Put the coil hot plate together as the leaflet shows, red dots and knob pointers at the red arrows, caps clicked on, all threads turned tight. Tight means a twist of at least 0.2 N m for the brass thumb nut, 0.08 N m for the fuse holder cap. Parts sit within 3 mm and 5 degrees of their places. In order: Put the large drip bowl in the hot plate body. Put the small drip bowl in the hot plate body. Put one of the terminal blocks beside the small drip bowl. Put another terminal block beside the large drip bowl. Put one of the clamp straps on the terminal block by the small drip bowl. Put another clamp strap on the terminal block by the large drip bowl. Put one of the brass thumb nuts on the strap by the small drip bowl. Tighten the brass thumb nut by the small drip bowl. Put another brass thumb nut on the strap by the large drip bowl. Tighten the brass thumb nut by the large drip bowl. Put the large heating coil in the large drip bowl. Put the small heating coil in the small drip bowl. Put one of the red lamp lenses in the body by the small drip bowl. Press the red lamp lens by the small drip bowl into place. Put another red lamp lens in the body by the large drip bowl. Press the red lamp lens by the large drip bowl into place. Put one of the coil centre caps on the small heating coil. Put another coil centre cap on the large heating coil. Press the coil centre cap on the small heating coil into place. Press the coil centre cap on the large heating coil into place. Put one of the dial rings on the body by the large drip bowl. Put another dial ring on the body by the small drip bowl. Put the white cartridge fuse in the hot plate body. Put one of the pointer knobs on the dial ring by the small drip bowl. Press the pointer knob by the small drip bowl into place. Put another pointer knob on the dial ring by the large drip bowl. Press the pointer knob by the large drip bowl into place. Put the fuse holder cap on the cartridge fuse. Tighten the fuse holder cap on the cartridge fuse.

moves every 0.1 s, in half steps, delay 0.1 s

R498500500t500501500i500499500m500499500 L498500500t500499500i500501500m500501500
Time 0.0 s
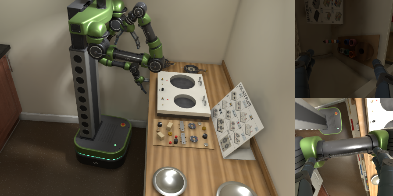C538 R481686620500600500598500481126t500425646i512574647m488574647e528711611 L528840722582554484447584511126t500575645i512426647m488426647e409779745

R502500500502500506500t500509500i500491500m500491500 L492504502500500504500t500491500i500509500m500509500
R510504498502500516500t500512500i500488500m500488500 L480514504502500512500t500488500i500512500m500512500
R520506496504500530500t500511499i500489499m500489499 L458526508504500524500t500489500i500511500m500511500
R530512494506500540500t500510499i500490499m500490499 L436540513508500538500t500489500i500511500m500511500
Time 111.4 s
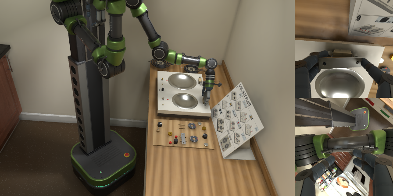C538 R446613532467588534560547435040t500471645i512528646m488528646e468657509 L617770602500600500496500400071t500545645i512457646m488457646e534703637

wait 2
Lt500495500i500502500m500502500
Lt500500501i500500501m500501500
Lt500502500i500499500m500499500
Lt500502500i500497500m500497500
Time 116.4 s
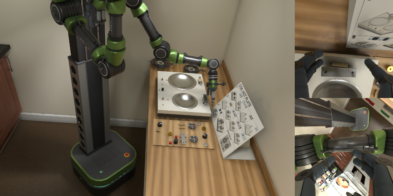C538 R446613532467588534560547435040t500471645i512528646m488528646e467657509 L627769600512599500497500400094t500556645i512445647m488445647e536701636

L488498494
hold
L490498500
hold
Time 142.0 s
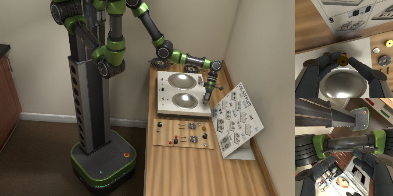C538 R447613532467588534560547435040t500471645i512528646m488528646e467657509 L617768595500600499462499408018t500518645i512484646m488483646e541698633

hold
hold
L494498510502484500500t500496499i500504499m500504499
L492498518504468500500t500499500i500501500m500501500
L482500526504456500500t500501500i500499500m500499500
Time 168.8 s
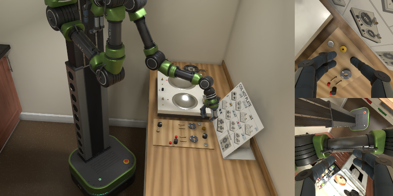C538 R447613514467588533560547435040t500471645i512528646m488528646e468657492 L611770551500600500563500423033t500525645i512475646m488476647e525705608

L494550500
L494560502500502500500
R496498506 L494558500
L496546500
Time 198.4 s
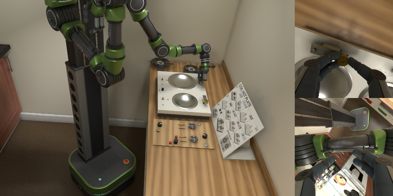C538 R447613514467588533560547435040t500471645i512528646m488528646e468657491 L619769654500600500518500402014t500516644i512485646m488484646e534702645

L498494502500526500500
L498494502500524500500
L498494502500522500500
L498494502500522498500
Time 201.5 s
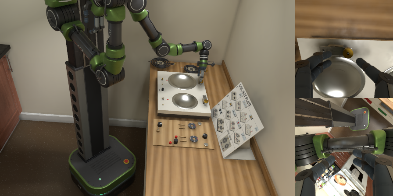C538 R447613514467588533560547435040t500471645i512528646m488528646e468657491 L616764659506600504486505401056t500537645i512464646m488464646e535701646

L434496551552598452500
L442500545556608459500
L450502540558614473500
L456502538556618491500
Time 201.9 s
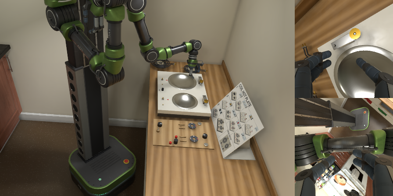C538 R446613514467588533560547435040t500471645i512528646m488528646e468657492 L606763668541590518438542433056t500537645i512464646m488464646e513711639

L460502536552620506500
L464500536548622520500
L464500536542622532500
L464498538534620544500
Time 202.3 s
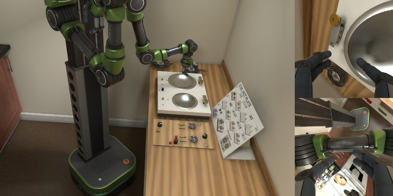C538 R447613514467588533560547435040t500471645i512528646m488528646e468657492 L601764673547587514413549489056t500537645i512464646m488464646e509712637

L462498540524618554500
L460500544511612562500
L458500546501608564500
L454500550498612550500
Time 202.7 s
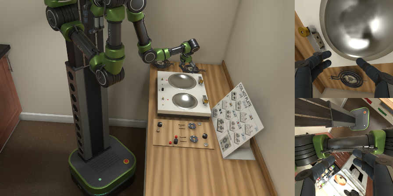C538 R447613514467588533560547435040t500471645i512528646m488528646e468657492 L595764679526597501417522551056t500537645i512464646m488464646e513711639

L450500552498620532500
L446502552498628514500
L442500555498630506500
L440502555498626502500
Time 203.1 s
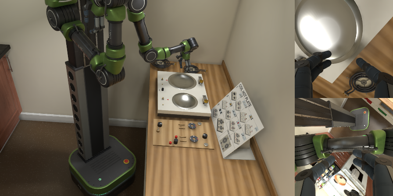C538 R447613514467588533560547435040t500471645i512528646m488528646e468657491 L587765688504599489471512595056t500537645i512464646m488464646e512711640

L443502557498616500500
L446504554500600498500
L452504548500580498500
L460508538500558500500
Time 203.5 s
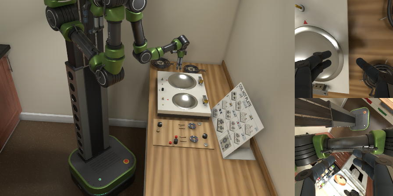C538 R447613514467588533560547435040t500471645i512528646m488528646e468657492 L578765696497599487528513595056t500537645i512464646m488464646e503713639

L470508528500540500500
L480506518
hold
hold
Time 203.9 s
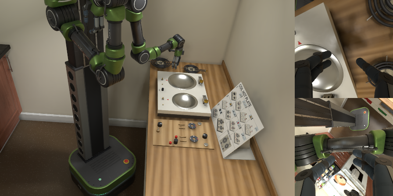C538 R447613514467588533560547435040t500471645i512528646m488528646e468657492 L575767700494599488544513589056t500537645i512464646m488464646e501713639

hold
hold
B500500502
B500499513
B500499531
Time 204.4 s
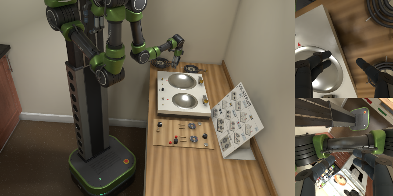C538 R448613514467588533561547436040t500471645i512528646m488528646e469657492 L573767702495599488543513590056t500537645i512464646m488464646e501713640

B500498549
B500498559
B500498562
B501498557
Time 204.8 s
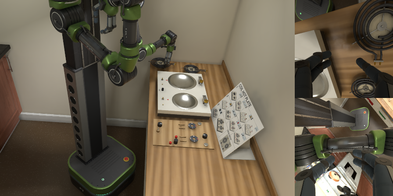C538 R462613517462588527570547447040t500471645i512528646m488528646e487657498 L556767722496599487528513595056t500537645i512464646m488464646e494713650

B501499545
B500499527
hold
hold
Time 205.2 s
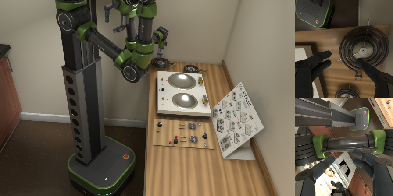C538 R470613520459588524575547453040t500471645i512528646m488528646e496657503 L545767733498599487519513597056t500537645i512464646m488464646e489713654

hold
hold
hold
L500514500
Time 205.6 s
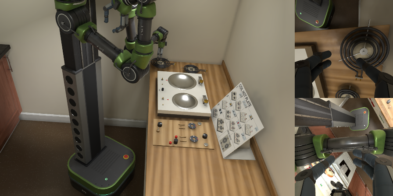C538 R469613519460588524575547453040t500471645i512528646m488528646e496657503 L544767732498599487519513597056t500537645i512464646m488464646e489713654

L500530500
L500550498
L500560498
L502556498500502500500
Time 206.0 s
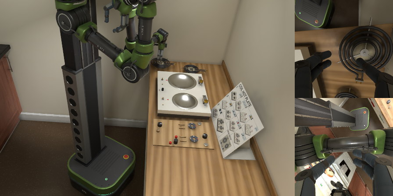C538 R469613520460588524575547453040t500471645i512528646m488528646e496657503 L545773732498599487519513597056t500537645i512464646m488464646e490713654

L502546498
L500528500
hold
hold
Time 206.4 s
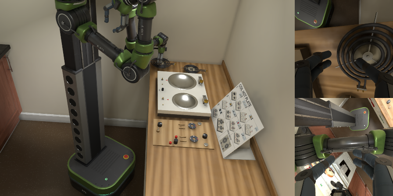C538 R469613520460588524575547453040t500471645i512528646m488528646e496657503 L546779732497599487520514597056t500537645i512464646m488464646e490713655

hold
hold
L496510496502500500500
L496522496
L494532494504500500500
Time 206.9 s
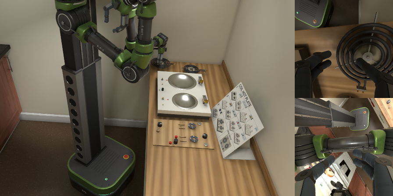C538 R469613520460588524575547453040t500471645i512528646m488528646e496657503 L545781732497599487520513597056t500537645i512464646m488464646e490713654

L496532496
L496524498
L496516498
L496508494
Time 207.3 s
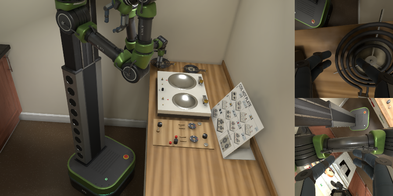C538 R469613520460588524575547453040t500471645i512528646m488528646e496657503 L545785731497599489520512597056t500537645i512464646m488464646e490713654

L496502488
L494500480
L492500474
L490500470
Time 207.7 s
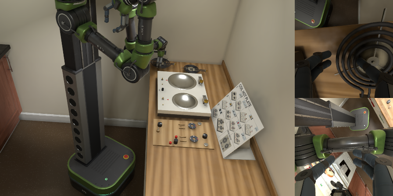C538 R469613520460588524575547453040t500471645i512528646m488528646e496657503 L545786729497599489520511597057t500538645i512464646m488464646e488714652

L492498470t500499501
L492498474
L494500480
Lt500497500
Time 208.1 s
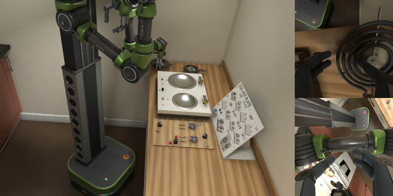C538 R469613520460588524575547453040t500471645i512528646m488528646e496657503 L544786725497599489520511597058t500539646i512464646m488464646e487714650

hold
hold
hold
hold
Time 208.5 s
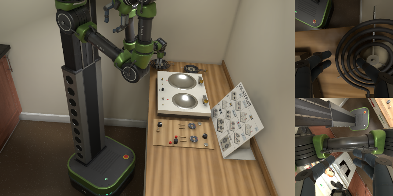C538 R469613520460588524575547453040t500471645i512528646m488528646e496657503 L544786724497599489520511597056t500537646i512464646m488464646e486714649

L502502498498482498500
L506506498496468498500
L508508498496468500500t500498499
L504508500
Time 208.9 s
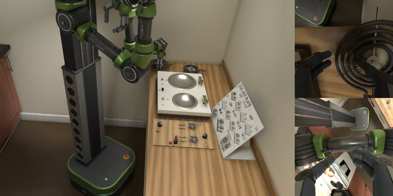C538 R469613520460588524575547453040t500471645i512528646m488528646e496657503 L544787724499599488511512599056t500537646i512464646m488464646e487714649

hold
L498502500
Lt500501500
hold
hold
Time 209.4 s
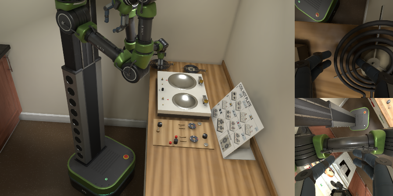C538 R469613520460588524575547453040t500471645i512528646m488528646e496657503 L545788724499599487505513599055t500536645i512464646m488464646e488714651

L498500500
Lt500501501
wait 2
Lt500495500i500505500m500505500
hold
Lt500500499i500505500m500505500
Lt500502500i500505500m500505500
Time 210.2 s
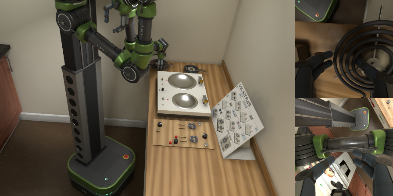C538 R469613520460588524575547453040t500471645i512528646m488528646e496657503 L545788724499599487505513599048t500533645i512468647m488468647e488714651

Lt500502500i500505500m500505500
Li500500501m500505500
Li500499500m500505500
Lt500499500i500501500m500501500
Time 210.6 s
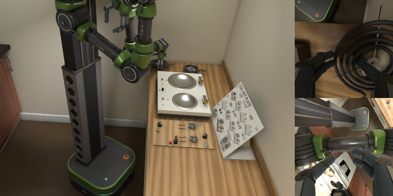C538 R469613520460588524575547453040t500471645i512528646m488528646e496657503 L545788724499599487505513599047t500535645i512470647m488473647e488714651

Lt500490498i500508498m500506498
Lt500481495i500515496m500513496
Lt500477493i500519495m500518495
Lm500517495
Lt500478494i500519495m500518495
Li500518495
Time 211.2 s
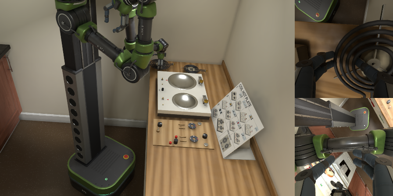C538 R469613520460588524575547453040t500471645i512528646m488528646e496657503 L545788724499599486505514599042t500532645i512472646m488474646e488714651

hold
L498494500
L498490500
L498486500
L496482500
L496480498
